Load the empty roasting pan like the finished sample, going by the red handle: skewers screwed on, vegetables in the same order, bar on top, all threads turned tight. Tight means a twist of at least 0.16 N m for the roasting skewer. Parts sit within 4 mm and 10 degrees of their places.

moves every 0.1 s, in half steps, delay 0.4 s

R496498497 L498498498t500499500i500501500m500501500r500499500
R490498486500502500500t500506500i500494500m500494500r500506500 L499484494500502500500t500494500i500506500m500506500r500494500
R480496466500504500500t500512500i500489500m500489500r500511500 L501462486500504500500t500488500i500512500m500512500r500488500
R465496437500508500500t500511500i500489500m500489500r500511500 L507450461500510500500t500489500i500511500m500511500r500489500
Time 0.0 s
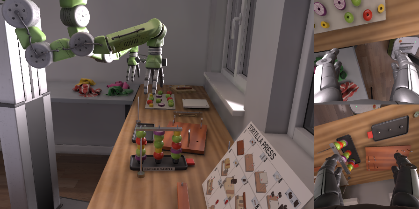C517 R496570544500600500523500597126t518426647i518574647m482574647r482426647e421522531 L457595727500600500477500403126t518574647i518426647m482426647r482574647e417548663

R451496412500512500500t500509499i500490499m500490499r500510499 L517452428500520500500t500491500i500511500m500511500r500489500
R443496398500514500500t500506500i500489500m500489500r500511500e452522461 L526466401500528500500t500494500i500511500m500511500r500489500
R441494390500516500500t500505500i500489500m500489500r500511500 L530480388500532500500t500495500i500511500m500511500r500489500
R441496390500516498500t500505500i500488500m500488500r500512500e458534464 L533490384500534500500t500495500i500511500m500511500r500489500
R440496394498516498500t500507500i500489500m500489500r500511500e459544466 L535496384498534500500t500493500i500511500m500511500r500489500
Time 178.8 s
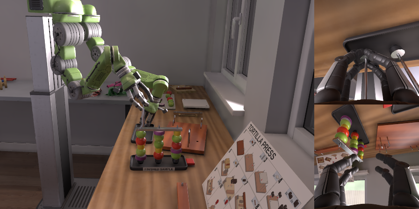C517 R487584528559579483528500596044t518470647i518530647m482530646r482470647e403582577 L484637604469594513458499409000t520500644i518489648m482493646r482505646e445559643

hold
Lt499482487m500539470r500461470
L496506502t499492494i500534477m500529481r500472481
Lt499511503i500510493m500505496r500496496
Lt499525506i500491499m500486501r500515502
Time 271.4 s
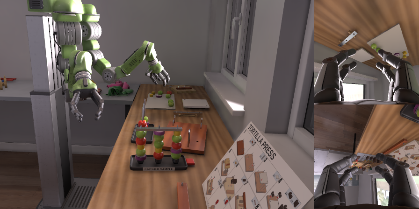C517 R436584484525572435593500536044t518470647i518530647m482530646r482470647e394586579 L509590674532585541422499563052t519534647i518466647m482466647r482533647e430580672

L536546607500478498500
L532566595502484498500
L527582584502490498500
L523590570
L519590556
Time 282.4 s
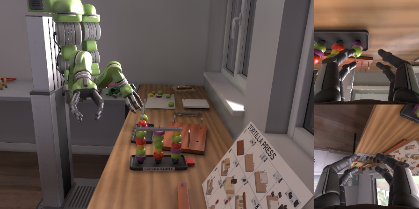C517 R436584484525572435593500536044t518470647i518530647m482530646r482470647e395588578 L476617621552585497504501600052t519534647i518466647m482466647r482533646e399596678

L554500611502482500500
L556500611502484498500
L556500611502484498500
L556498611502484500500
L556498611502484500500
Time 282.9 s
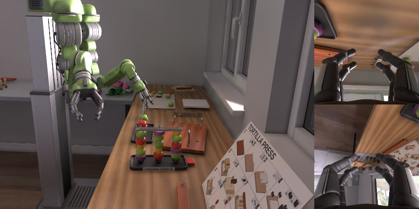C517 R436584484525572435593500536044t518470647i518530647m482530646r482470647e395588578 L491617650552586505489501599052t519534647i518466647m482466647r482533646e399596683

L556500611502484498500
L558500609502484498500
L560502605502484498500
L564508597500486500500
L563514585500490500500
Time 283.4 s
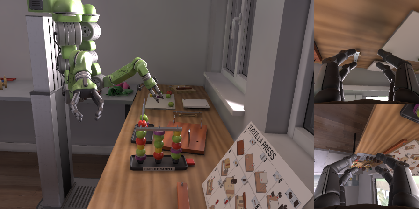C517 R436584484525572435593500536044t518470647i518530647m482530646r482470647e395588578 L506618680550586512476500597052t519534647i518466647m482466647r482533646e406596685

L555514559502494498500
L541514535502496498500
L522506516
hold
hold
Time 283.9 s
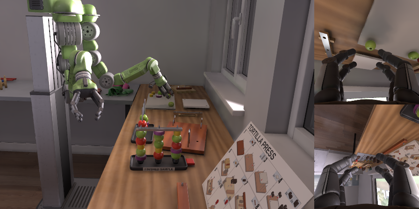C517 R436584485525572435593500536044t518470647i518530647m482530646r482470647e394588578 L524621706549585519464500593052t519534647i518466647m482466647r482533646e421592689

L498500500
L500502502
L504514502
L506528504
L508540504
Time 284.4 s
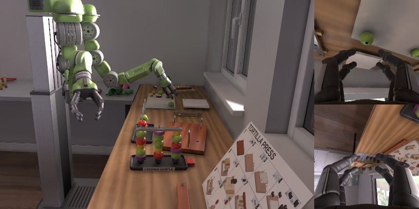C517 R436584485525572435593500536044t518470647i518530647m482530646r482470647e394588578 L527621708549585519463500593052t519534647i518466647m482466647r482533646e423592690

L506548504
L502542502
L498530502
L498514500
hold
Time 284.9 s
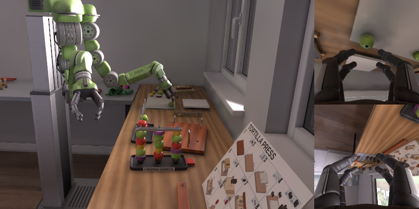C517 R436584485525572435593500536044t518470647i518530647m482530646r482470647e394588578 L529629709549585519463500593052t519534647i518466647m482466647r482533646e423592690

L498500500
hold
Lt500497500i500503500m500503500r500497500
L496502502t500491500i500508500m500508500r500492500
L496502502500498498500t500494500i500505500m500505500r500495500
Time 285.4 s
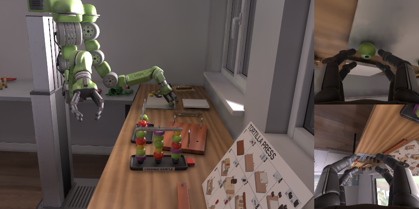C517 R436584485525572435593500536044t518470647i518530647m482530646r482470647e394588578 L529635709549585519463500593052t519534647i518466647m482466647r482533646e422593690

Lt500495499i500507499m500507499r500493499
L498500500t500494498i500510498m500510498r500490498
hold
Lt500494499i500509498
Lt500494499m500503499
L498494502
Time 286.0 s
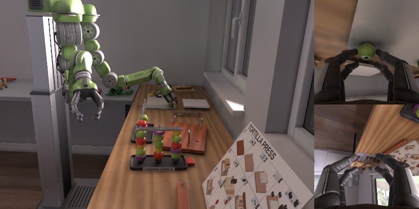C517 R436584485525572435593500536044t518470647i518530647m482530646r482470647e394588578 L529635709549585520463500593038t519527646i518473646m482476646r482524646e421593690

L498474502r500499500
L498450500
L496426488500502500500
L490416472500504500500
L481426442500506500500
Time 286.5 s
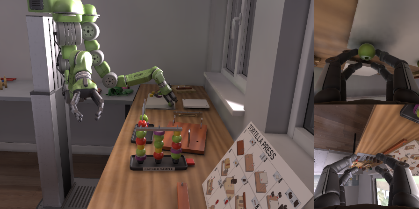C517 R436584485524572435593500536044t518470647i518530647m482530646r482470647e394588578 L529632709549585520463500593036t519526646i518474646m482482644r482518645e422593690

L473446414500510500500
L466462397500512500500
L464470389500512502500
L464474387498514502500
L464474387498514500500
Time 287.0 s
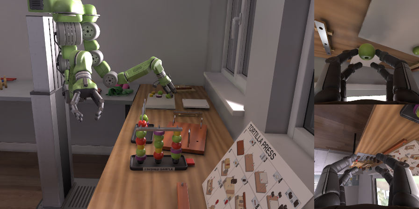C517 R436584485524572435593500536044t518470647i518530647m482530646r482470647e394588578 L525615697551584517467500595036t519526646i518474646m482482644r482518645e422591687

L464476387500514500500
L464474385500514500500
L464474387498514500500
L462474387498514500500
L462474387500514502500
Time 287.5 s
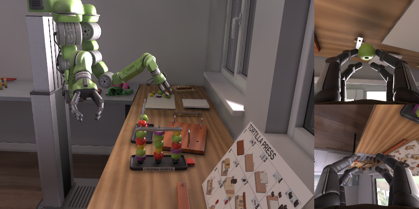C517 R436584484524572435593500536044t518470647i518530647m482530646r482470647e394588578 L516608666552585511479500598036t519526646i518474646m482482644r482518645e418591679

L464474389500514502500
L464474389498514500500
L464474389498514500500
L462474391498514500500
L462474389498514500500
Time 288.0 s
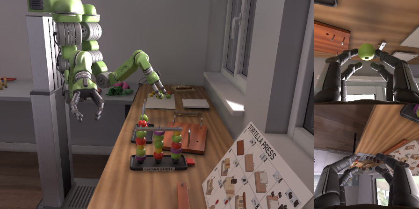C517 R436584484524572435593500536044t518470647i518530647m482530646r482470647e395588578 L506601635553585505491499600036t519526646i518474646m482482644r482518645e419588669

L464474389498514500500
L464474389500514500500
L462472389500514500500
L462472391498514500500
L464474395498512500500
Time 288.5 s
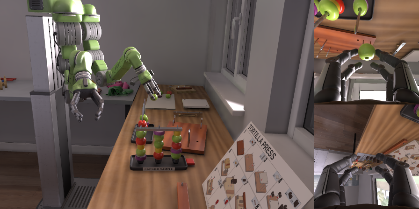C517 R436584484524572435593500536044t518470647i518530647m482530646r482470647e394588578 L497594604553585498504500600036t519526646i518474646m482482644r482518645e420582654

L468478407498512500500
L475480426498510500500
L483486450498508500500
L490492476
hold
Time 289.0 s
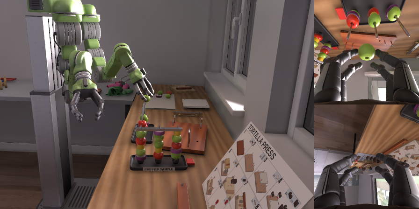C517 R436584484524572435593500536044t518470647i518530647m482530646r482470647e394588579 L487588574553585493515499599036t519526646i518474646m482482644r482518645e420572637

hold
hold
L498510502
L498522502
L496528502
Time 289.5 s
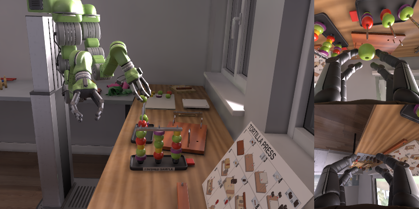C517 R436584484525572435593500536044t518470647i518530647m482530646r482470647e394588579 L485586567552585490518500598036t519526646i518474646m482482644r482518645e420569633

L496528502
L498532504
L498538504
L498554502
L498568500
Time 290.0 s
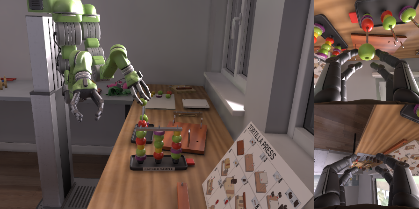C517 R436584484524572435593500536044t518470647i518530647m482530646r482470647e394588579 L485592567552585490518500598036t519526646i518474646m482482644r482518645e419572635

L496566502
L498550502498500500500
L498526502
hold
hold
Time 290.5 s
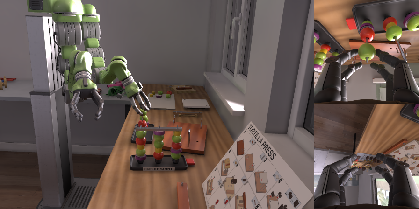C517 R436584484525572435593500536044t518470647i518530647m482530646r482470647e394588579 L485607567552585491518500598036t519526646i518474646m482482644r482518645e417577638

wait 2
L498500502t500495499i500506499
Lt500498500i500502500
Lt500501500i500499500m500499500r500501500
Lt500501500i500499500m500498500r500502500
Lt500502500i500498500m500497500r500503500
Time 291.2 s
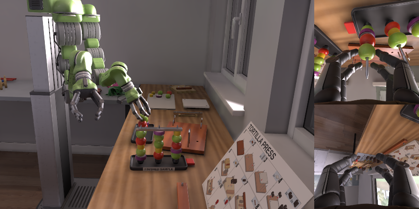C517 R436584484525572435593500536044t518470647i518530647m482530646r482470647e394588579 L485611567552585490518501598036t519526647i518474646m482482644r482518645e417578639

L494498504t500502500i500498500m500497500r500503500
L474498506t500505500i500495500m500492501r500508501
L450500513m500490502r500511502
L430498527500498500500m500491502
L423500543500496500500m500494501r500506501
L443500569500492500500m500496500r500503500
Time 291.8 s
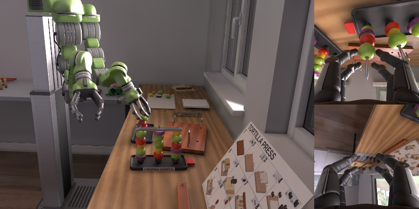C517 R436584484524572435593500536044t518470647i518530647m482530646r482470647e394588579 L484611567552585490518501598042t519529647i518471647m482479644r482521645e416579640

L472502594502488500500r500502500
L494504612502484500500
L506504622500480500500r500501500
L512504626500480502500e483528572
L512504626502480502500e481524570
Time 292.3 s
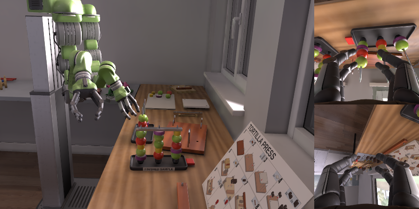C517 R436584484525572435593500536044t518470647i518530647m482530646r482470647e394588579 L468611579553585491515501599050t519533647i518467647m482468646r482532647e407588652

L512504624502480500500e477518568
L510504626502480500500e473514568
L510504628502482500500e469512565
L512504626502482500500
L512504626502480500500
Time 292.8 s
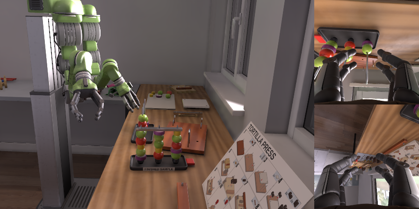C517 R436584484525572435593500536044t518470647i518530647m482530646r482470647e395588578 L470612611553585500498502600050t519533647i518467647m482467646r482533646e401594672

L510504626502480500500
L510504626502480498500
L510504628502480498500
L510504626502480500500
L510504626502480500500
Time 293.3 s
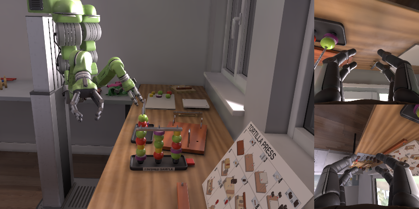C517 R436584484525572435593500536044t518470647i518530647m482530646r482470647e395588578 L473614648551585509480501598050t519533647i518467647m482467646r482533646e391596688

L510506626504480500500
L510506626502482500500
L510504626502482500500
L510504626502480500500
L510504626502480500500
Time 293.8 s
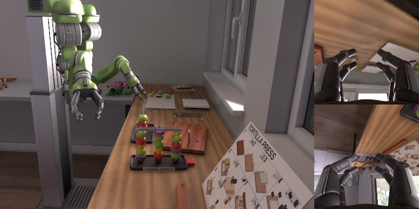C517 R436584485525572435593500536044t518470647i518530647m482530646r482470647e395588578 L476615678549585517465501594050t519533647i518467647m482467646r482533646e380596691

L512504626502480500500
L512504626502480500500
L510504628502480498500
L510502628502482498500
L510502628502482500500
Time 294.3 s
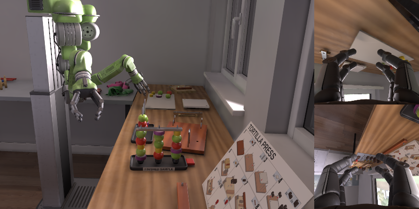C517 R436584484525572435593500536044t518470647i518530647m482530646r482470647e395588578 L479616711546585525450501587050t519533647i518467647m482467646r482533646e383597686

L510504626502480500500
L510506624502480500500
L518514616502484500500
L528522602502488500500
L529524576
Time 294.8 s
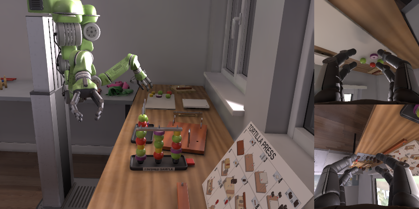C517 R436584485525572435593500536044t518470647i518530647m482530646r482470647e395588578 L482617748541585533435501576050t519533647i518467647m482467646r482533646e398597691

L525522548
L514512522
hold
L498498502
hold
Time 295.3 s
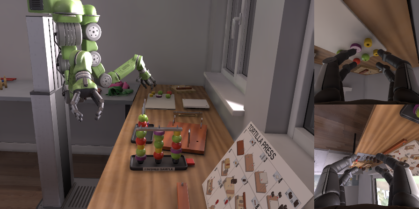C517 R436584485525572435593500536044t518470647i518530647m482530646r482470647e395588578 L488622770537585537429500570050t519533647i518467647m482467646r482533646e409595702

L500500502500498500500t500497500i500503500m500502501r500497500
L504512506t500495500i500505500m500504501r500495500
L508526510i500504500m500505500
L508540510t500496499i500505499m500505499r500495499
L506548508t500499500i500501500m500502500r500499500
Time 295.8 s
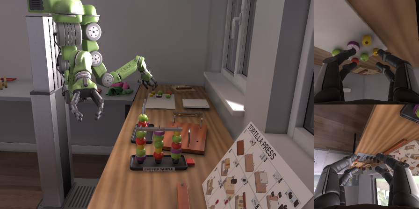C517 R436584485525572435593500536044t518470647i518530647m482530646r482470647e395588578 L489623772537585537429500570049t519533647i518467647m482467646r482533646e410595702

L502542504
L500530502
L498516500502500500500
hold
hold
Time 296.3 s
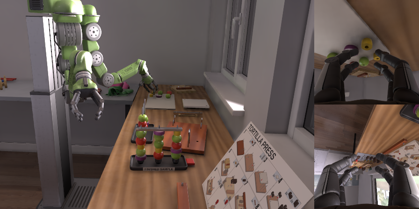C517 R436584485524572435593500536044t518470647i518530647m482530646r482470647e395588578 L492633774537585537428500570039t519527646i518473646m482472646r482527646e410595703

hold
hold
hold
L498498498
hold
hold
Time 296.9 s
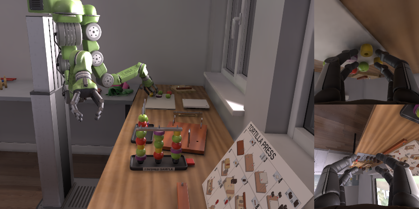C517 R436584485524572435593500536044t518470647i518530647m482530646r482470647e395588578 L492636774537585538428500570040t519528647i518472647m482472647r482528646e410596702

hold
L498500498t500494500i500505500m500506500r500495500
L498502498t500488500i500511500m500512500r500489500
L498502498498502498500t500492500i500509500m500508500r500491500
Lt500496498i500507498m500507498r500494498
L498500500500500500500t500495497i500509496m500506497r500494497
Li500508497
Lt500492498i500509498m500505499r500495499
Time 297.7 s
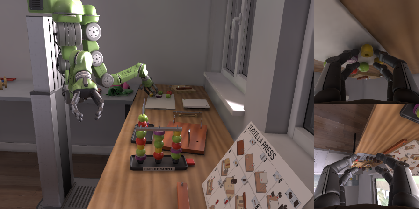C517 R436584485524572435593500536044t518470647i518530647m482530646r482470647e395588578 L492636774537585538428500570027t519520647i518478647m482479647r482521647e410596702

L498494500
L498472500
L498448498
L498424488
L498412474500504500500
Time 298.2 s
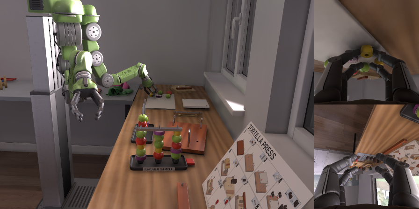C517 R436584485524572435593500536044t518470647i518530647m482530646r482470647e395588578 L492636774537585538429500570025t519520646i518479646m482487644r482513644e410596702

L497424442500508500500
L495448412500512500500
L494466390500514500500
L496474378498516500500
L496478376498516500500
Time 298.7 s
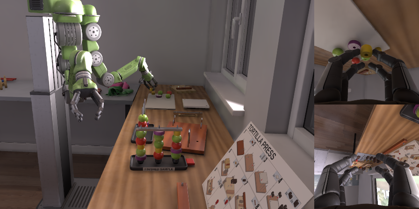C517 R436584485524572435593500536044t518470647i518530647m482530646r482470647e395588578 L492619769538585537430500571025t519519646i518479647m482489644r482512644e410594701

L494480376498518500500
L494480376500518500500
L494480376500518502500t500495499i500510497
L494480376498516500500
L494482376498516500500
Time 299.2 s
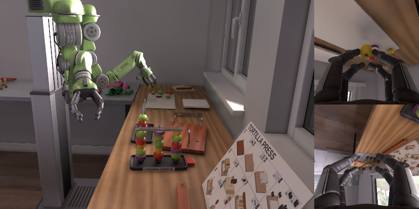C517 R436584485524572435593500536044t518470647i518530647m482530646r482470647e395588578 L491611739543585532440500580025t519519646i518479647m482489644r482512644e401596691

L496480374498518500500
L496480374498518500500
L494480376498518500500
L494480376498518502500
L494480376498518502500
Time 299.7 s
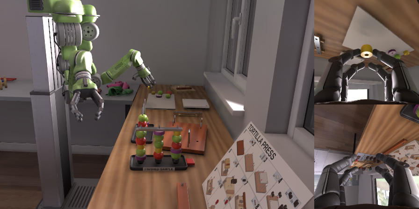C517 R436584485524572435593500536044t518470647i518530647m482530646r482470647e395588578 L490606705547584526453500588025t519520647i518479647m482489644r482512644e396595687

L496480376498518500500
L496480376498518500500
L494480376498518500500
L494478376498518500500
L494478376498516500500
